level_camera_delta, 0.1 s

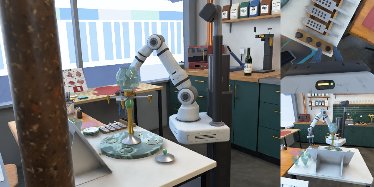R -147 494 1727, -12 97 -23, -90 0 44, 38. Base. Camera 557, -1 20 98, 100 5 0

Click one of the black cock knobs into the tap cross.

R499512505500501500500 B500500500
